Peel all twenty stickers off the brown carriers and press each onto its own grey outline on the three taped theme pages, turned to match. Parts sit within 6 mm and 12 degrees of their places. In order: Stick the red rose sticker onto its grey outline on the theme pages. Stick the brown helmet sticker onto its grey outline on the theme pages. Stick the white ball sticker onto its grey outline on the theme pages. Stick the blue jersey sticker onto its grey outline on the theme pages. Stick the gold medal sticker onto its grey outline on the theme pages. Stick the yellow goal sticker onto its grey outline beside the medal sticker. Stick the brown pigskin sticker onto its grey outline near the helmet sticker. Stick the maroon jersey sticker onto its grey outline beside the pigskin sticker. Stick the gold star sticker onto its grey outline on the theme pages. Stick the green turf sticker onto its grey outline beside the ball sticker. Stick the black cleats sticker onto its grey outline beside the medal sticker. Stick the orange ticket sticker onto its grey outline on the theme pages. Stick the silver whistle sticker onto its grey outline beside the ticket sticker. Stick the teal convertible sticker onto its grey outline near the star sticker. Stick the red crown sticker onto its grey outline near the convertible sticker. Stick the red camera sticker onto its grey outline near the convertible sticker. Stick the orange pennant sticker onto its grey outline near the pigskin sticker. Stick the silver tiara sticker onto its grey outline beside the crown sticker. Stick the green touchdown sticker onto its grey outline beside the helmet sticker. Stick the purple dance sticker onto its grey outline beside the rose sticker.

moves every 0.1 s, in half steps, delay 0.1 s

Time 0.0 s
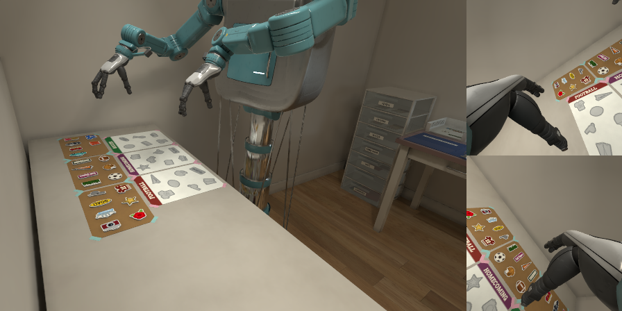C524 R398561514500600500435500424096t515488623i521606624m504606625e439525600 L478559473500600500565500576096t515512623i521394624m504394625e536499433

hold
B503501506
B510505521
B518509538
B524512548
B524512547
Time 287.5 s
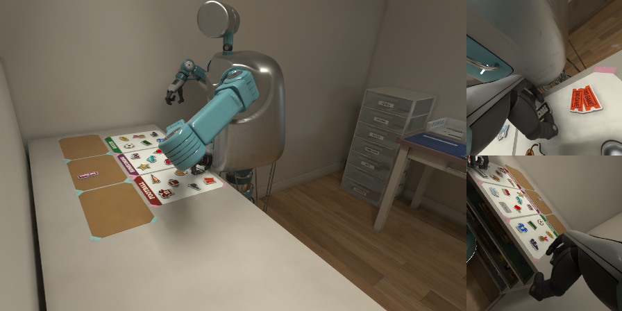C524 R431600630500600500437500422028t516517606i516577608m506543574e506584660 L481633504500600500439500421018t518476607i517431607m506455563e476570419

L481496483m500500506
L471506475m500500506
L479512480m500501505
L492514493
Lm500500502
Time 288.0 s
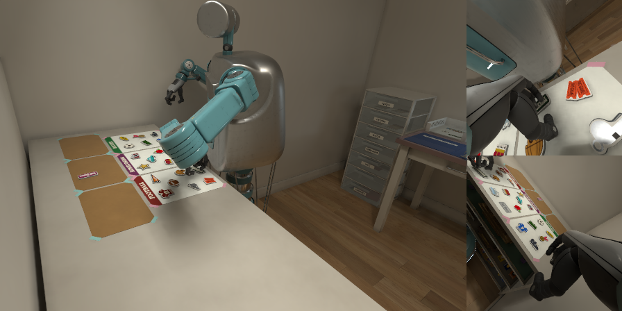C524 R431600630500600500437500422028t516517606i516577608m506543574e506584660 L476632500500600500439500421020t517477607i517429608m506456572e477567417

hold
L500496500i500499501
L497492501
L483492511
L473498522e466498520
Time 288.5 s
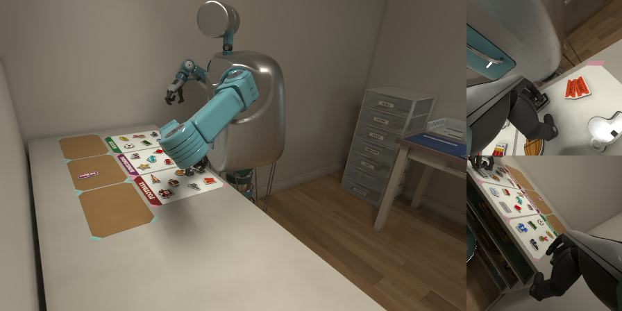C524 R431600630500600500437500422028t516517606i516577608m506543574e506584660 L476632500500600500439500421020t517477607i517429608m506456574e477567417

L480506516e473502516
L492510506
L500508500
hold
L500498500
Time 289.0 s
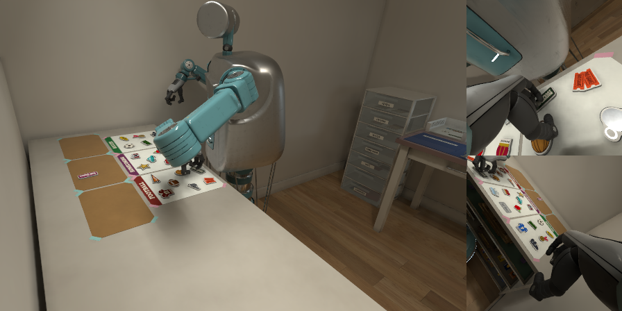C524 R431600630500600500437500422028t516517606i516577608m506543574e506584660 L472633503500600500439500421019t517477607i517429607m506456574e472568420

L497492501
L483492511
L472496520
L480506516
L494512506
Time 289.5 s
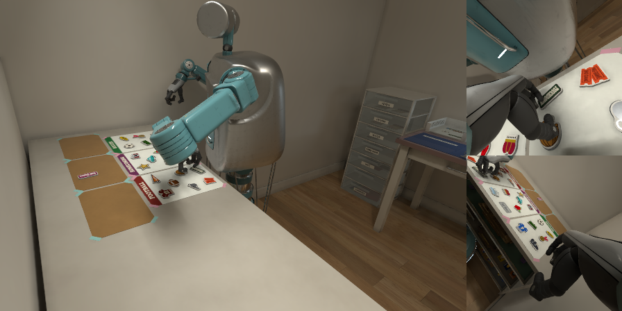C524 R431600630500600500437500422028t516517606i516577608m506543574e506584660 L468632506500600500439500421020t517477607i517429608m506456574e470568422

L500508500
hold
hold
L501492498t500501500i500499501
L495480496497498501500i499499501
L473476493499488502500
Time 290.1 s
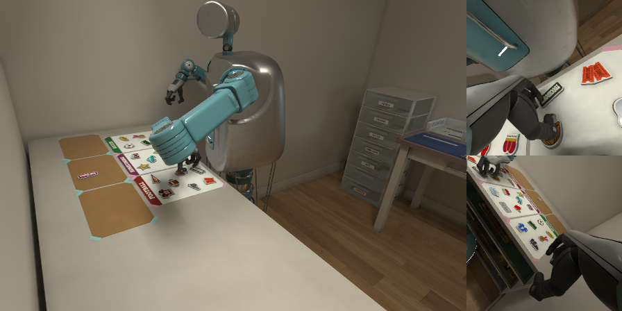C524 R431600630500600500437500422028t516517606i516577608m506543574e506584660 L468632506500600500439500421020t517478606i517429608m506456574e469569422

L446480485500478500500
L413484476500466500500i500500499
L390484470500456500500e506478489
L382484467500452500500e500480494
L382488467500452500500e496486499
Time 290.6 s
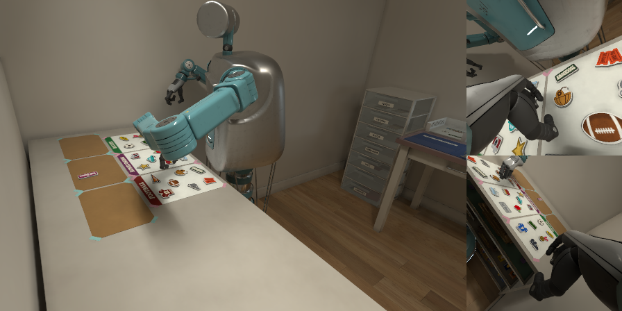C524 R431600630500600500437500422028t516517606i516577608m506543574e506584660 L447626500500600499464500407021t517478606i517428607m506456574e470564420

L382492469500452500500e490492505
L382494469499452502500e484494509
L382496467499452502500e480496514
L380498467499452502500e474498519
L382502467499452502500e470500526
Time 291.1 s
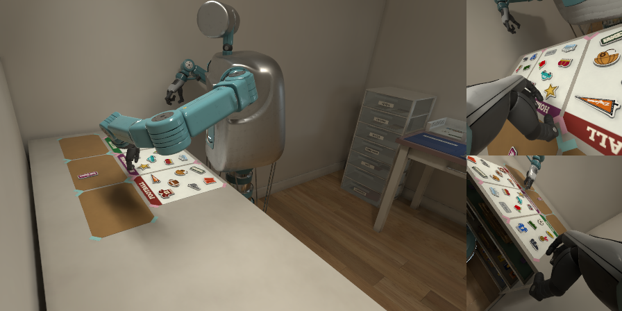C524 R431600630500600500437500422028t516517606i516577608m506543574e506584660 L415624492501600500509500400021t517478606i517428607m506456574e467562422

L382504469499452502500e466502531
L382506469499452502500e462502537
L385510471499454502500e457504544
L399510473499460502500
L421510479499468502500
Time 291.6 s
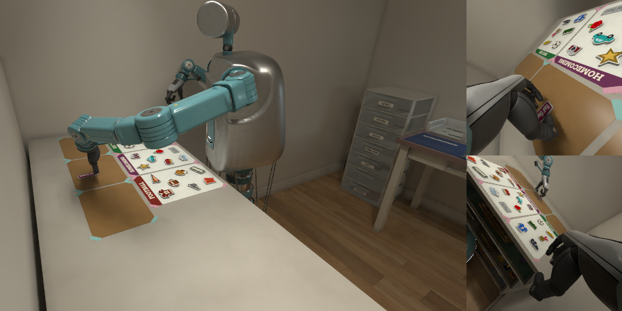C524 R431600630500600500437500422028t516517606i516577608m506543574e506584660 L383626483501600501550500414021t517478606i517428607m506456574e457562431

L448510486499478502500
L467510493497486501500
L484506497
L496502501
hold
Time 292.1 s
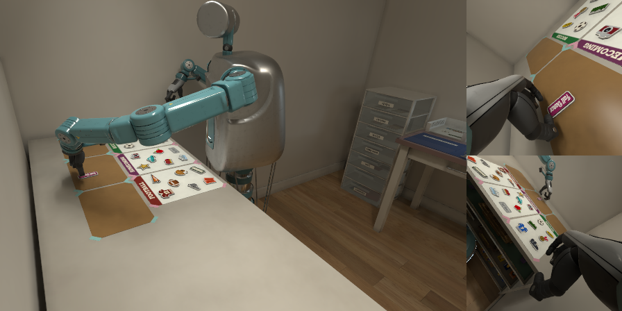C524 R431600630500600500437500422028t516517606i516577608m506543574e506584660 L373628480501600500563499422021t517478606i517428607m506456574e451563439

hold
hold
L500512500
L500522500501500503500
L501526503
L502522501
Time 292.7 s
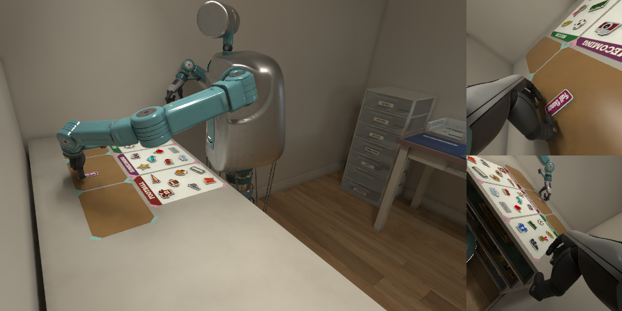C524 R431600630500600500437500422028t516517606i516577608m506543574e506584660 L373632481500600500563501422021t517478606i517428607m506456574e452566439

L500516500
L500512500
L500508500
hold
hold
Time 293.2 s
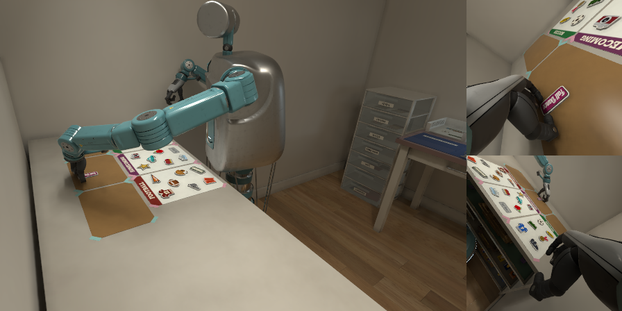C524 R431600630500600500437500422028t516517606i516577608m506543574e506584660 L373634481499600500562501422021t517478606i517428607m506456574e452567440

Li500500501
hold
Lt501494500i501505501
L500502500t501489500i501510500
Lt500496499i500504499m500500499
Lt500495498i501505498m500500497
Lt500494497i501505497
Lt500493498i501506498m500500497
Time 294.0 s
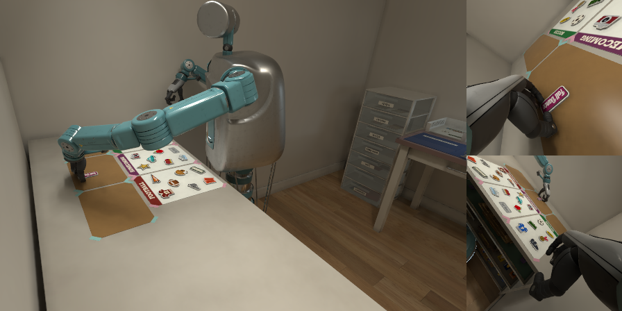C524 R431600630500600500437500422028t516517606i516577608m506543574e506584660 L373634480499600500563501422013t517473606i517433607m507456572e452567440

L500500500t500492497i501508497m500500497
L500498500t501491497m500500497
L500496500t501490497i502510497m500500497
L499494502t501490496i502510496m500500497
hold
L498496499t501488495i502512495m500500497
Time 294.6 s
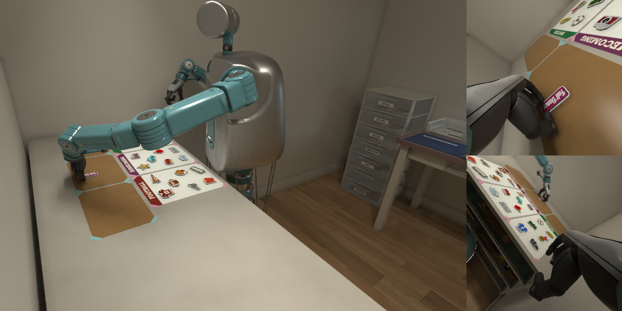C524 R431600630500600500437500422028t516517606i516577608m506543574e506584660 L373634480500600500563500422013t517472607i518434608m507456567e452567440

L498496499
L496496499
L497496497t501487494i502512494m500499498
hold
L499496497
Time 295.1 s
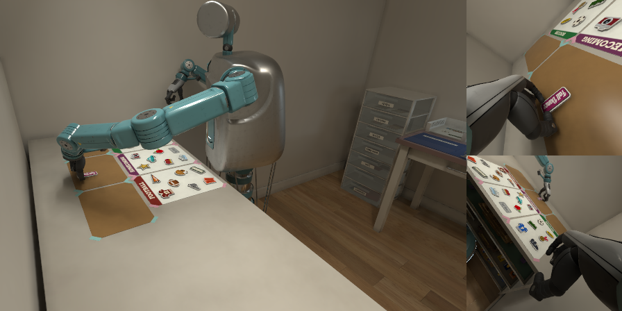C524 R431600630500600500437500422028t516517606i516577608m506543574e506584660 L372633480500600500562500422013t518473607i518434608m507456564e451567440

L498496499
L500492500
L500490500
L500484500
L500478500
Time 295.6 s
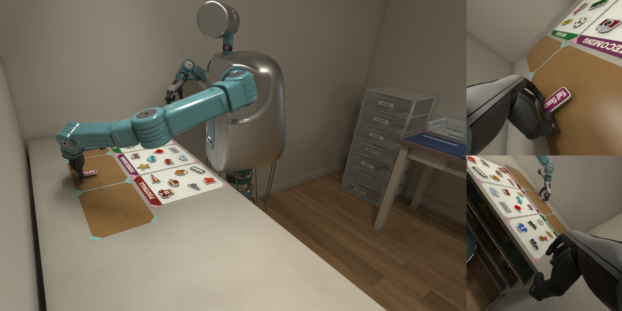C524 R431600630500600500437500422028t516517606i516577608m506543574e506584660 L372631480500600500563500422013t518472607i518434608m507455563e451566440

L509476512500506500500e499480491
L526480530500518500500
L545484552500530500500
L564486573501542498500
L572486584501550498500
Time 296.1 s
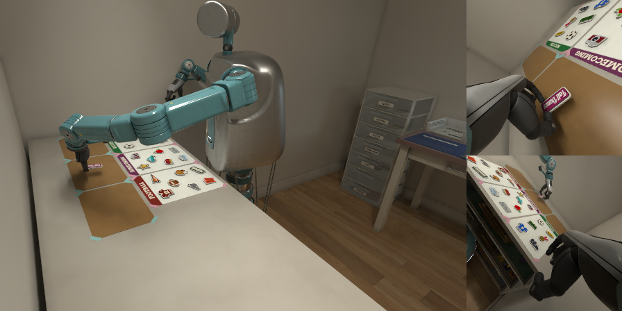C524 R431600630500600500437500422028t516517606i516577608m506543574e506584660 L377625486499600500552501415013t518472607i518434608m507455563e452562437

L575488588500552500500
L575490588500550500500e488498515
L573492587501550498500e483498524
L573494587501552498500e481502531
L575496588500552500500e478506539
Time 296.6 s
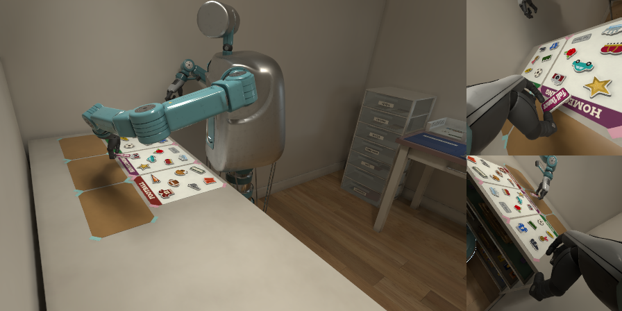C524 R431600630500600500437500422028t516517606i516577608m506543574e506584660 L399622512500600500503500400013t518472607i518434608m507455563e449563442

L576498586500550500500e478506545
L574500585501550498500
L573502587501550498500
L573504587500550500500
L575506588500550500500
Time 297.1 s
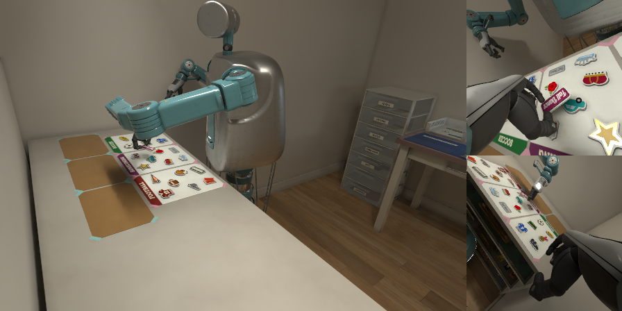C524 R431600630500600500437500422028t516517606i516577608m506543574e506584660 L419622535500600500457500410013t518472607i518434608m507455563e443565457

L575508588501550498500e480506588
L568510579500546500500
L555510566500540500500
L540508548500528500500
L527508531500518500500
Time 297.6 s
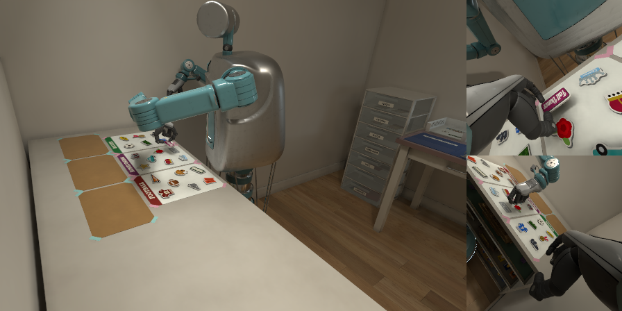C524 R431600630500600500437500422028t516517606i516577608m506543574e506584660 L436624554500600500426500433013t518472607i518434608m507455563e440567475

L516506516500510500500
hold
L499500502
hold
hold
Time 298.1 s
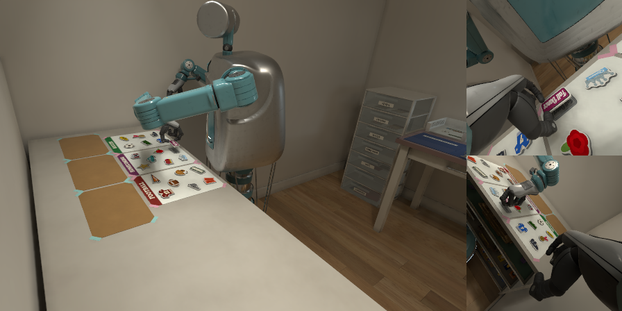C524 R431600630500600500437500422028t516517606i516577608m506543574e506584660 L440625559500600500420500440013t518472607i518434608m507455563e440568481

L500500500
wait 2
L500512500
L500522500500498500500
L501526503e510526501
L501526503500498500500e512530502
L500526500
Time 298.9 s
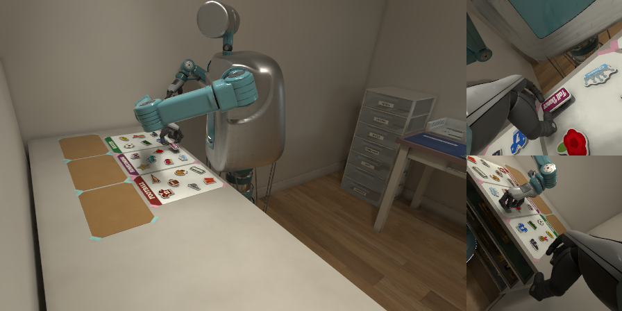C524 R431600630500600500437500422028t516517606i516577608m506543574e506584660 L440629559500600500420500439013t518472607i518434608m507455563e441571481

L498522499
L500518500
L500512500
L500508500
hold
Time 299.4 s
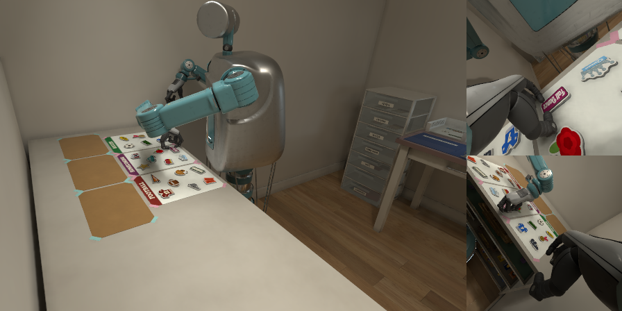C524 R431600630500600500437500422028t516517606i516577608m506543574e506584660 L440634559500600500421500439013t518473606i518434608m507455563e443575482

L500506500
hold
Lt501490497i501509496
L500504500t500497499i500503499
Lt500501500i500499500
L500502500t500502500
L500500500t500503500i500498500
L500492500t500503500i500497500
L500486500t500503500i500496500
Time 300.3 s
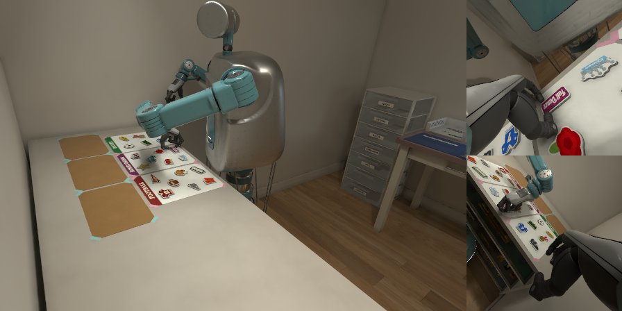C524 R431600630500600500437500422028t516517606i516577608m506543574e506584660 L440634559500600500421500439016t518475606i518432607m507455563e443575482

L497484497t499502500i499497500m500501504
L492486493m500502507
L481494481i499500500m500502507
L474506472m500500506
L481512481m500500505
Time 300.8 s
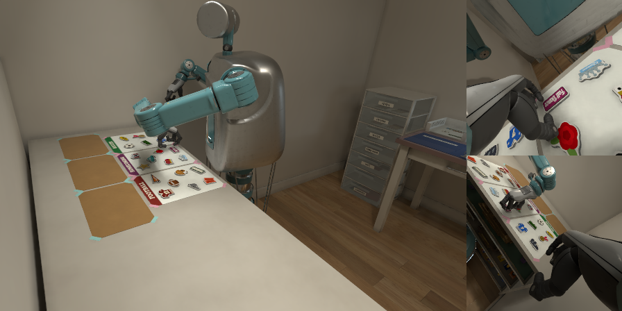C524 R431600630500600500437500422028t516517606i516577608m506543574e506584660 L437631556500600500421500439019t517477606i517429607m507457570e442573480

L494514494
L500510500
L500504500
L500498500
L503492497t500500501
L512492485
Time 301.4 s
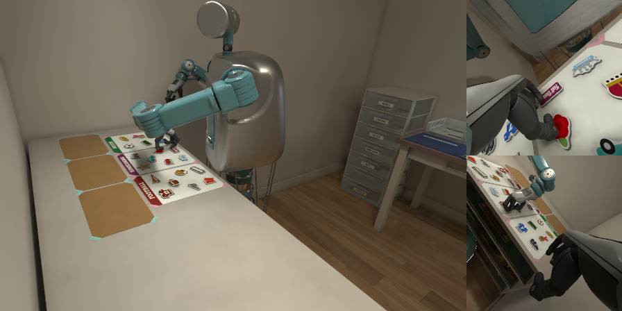C524 R431600630500600500437500422028t516517606i516577608m506543574e506584660 L435633555500600500421500439019t517477606i517429607m507457574e442574479

L520498473
L516506478
L507512492
hold
L499504502
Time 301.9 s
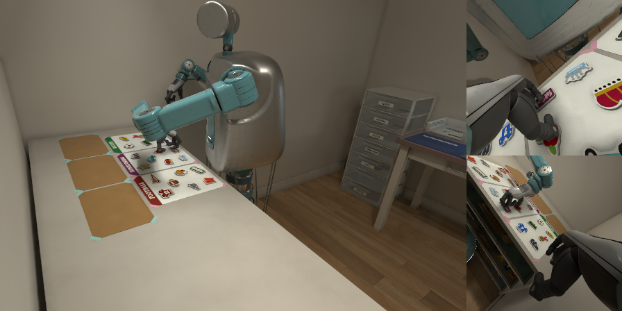C524 R431600630500600500437500422028t516517606i516577608m506543574e506584660 L439633550500600500421500439019t517477606i517429607m507457574e443575474

L499498502e498494499
L503494499e498490495
L512494485
L520498473
L515506480
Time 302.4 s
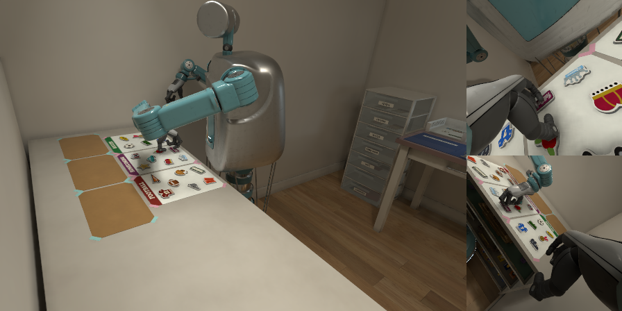C524 R431600630500600500437500422028t516517606i516577608m506543574e506584660 L440632549500600500421500439019t517477607i517429607m507457574e443574472

L506510494
L500508500
hold
hold
L498490499t499503500i499496502
L498478495500498500500t499508502i498489503
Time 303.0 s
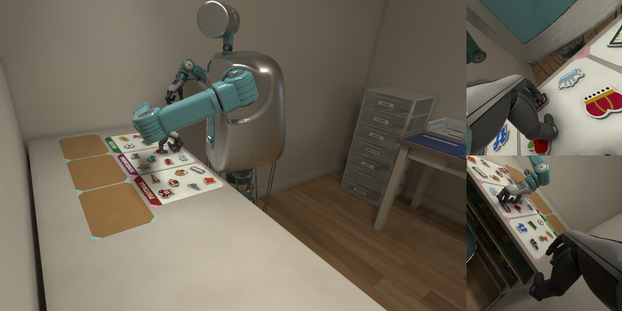C524 R431600630500600500437500422028t516517606i516577608m506543574e506584660 L442633547500600500421500439019t517477607i517429607m507457574e443575469

L493470472502488501500t498513509i498485510
L487468440500476500500t499514515i499485516
L487462409500464500500t499510513i500491512e524474388
L493456387500454500500e543466365
L498454379500450500500i500501501e563466361
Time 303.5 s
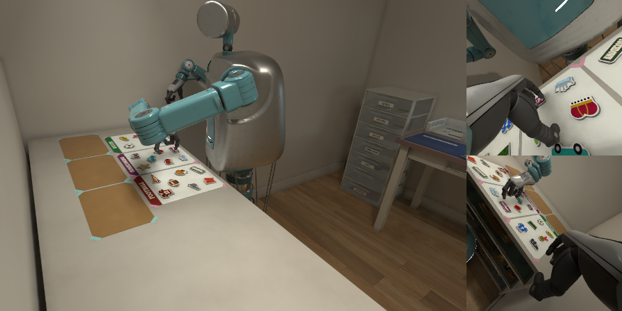C524 R431600630500600499437499422028t516517606i516577608m506543574e506584660 L439625535500600500432500427045t515494621i515410623m507457574e446570454

L502454380501450498500e581466371
L504458381501450498500t500501500e593464384
L506460379498450499500
L511462379498450499500
L514462380501450498500
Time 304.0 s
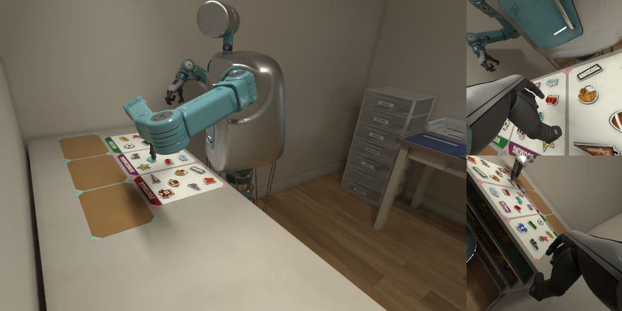C524 R431600630500600499437499422028t516517606i516577608m506543574e506584660 L440613502499600500473500404046t515495623i515411624m507457574e468561420

L520464382501450498500
L524464383498450499500
L529466385498450499500
L534468385500450500500
L538468384500450500500
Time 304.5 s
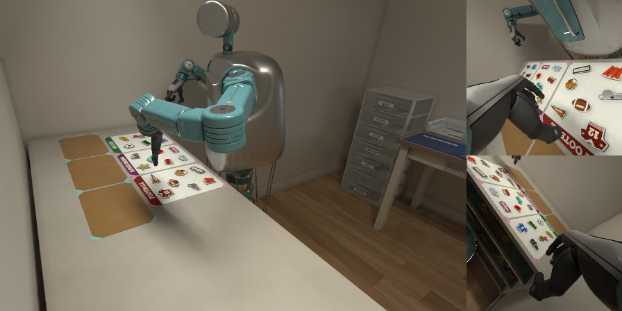C524 R431600630500600499437499422028t516517606i516577608m506543574e506584660 L446603471499600500520501402047t515496623i515411624m507457574e505549404

L542470385499450497500e628458515
L546470387499450497500
L550472388500450500500
L554474388500450500500
L556476393498452499500
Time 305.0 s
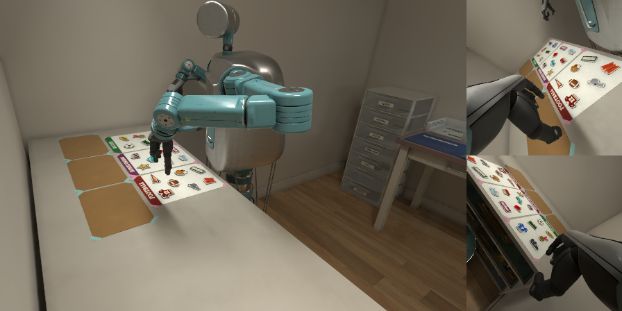C524 R431600630500600499437499422028t516517606i516577608m506543574e506584660 L457595440499600501562501422047t515496623i515411624m507457574e540538410

L555482409499458497500e572488544
L550486429501466498500
L546492453500478500500
L541498474498486499500
L523500489
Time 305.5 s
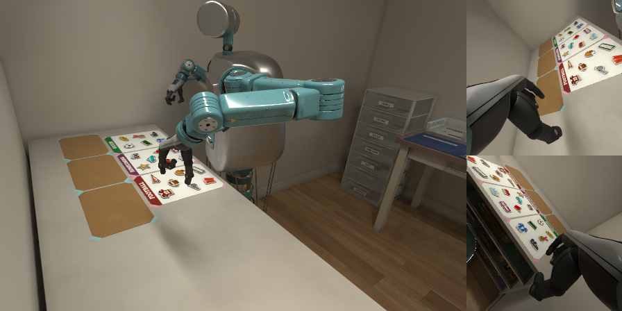C524 R431600630500600500437500422028t516517606i516577608m506543574e506584660 L473590417499600500586501449047t515496623i515411624m507457574e561534423

L508500496
hold
hold
hold
hold
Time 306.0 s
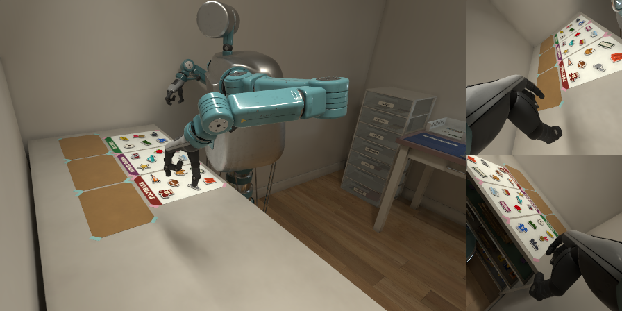C524 R431600630500600500437500422028t516517606i516577608m506543574e506584660 L475590416500600500587500451047t515496623i515411624m507457574e561533423

hold
hold
hold
hold
hold
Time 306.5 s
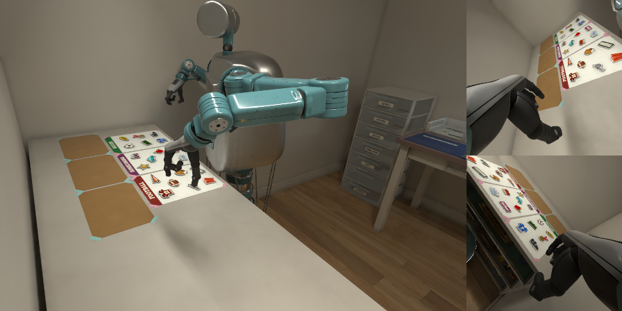C524 R431600630500600500437500422028t516517606i516577608m506543574e506584660 L475590417500600500587500451047t515496623i515411624m507457574e561533423

done
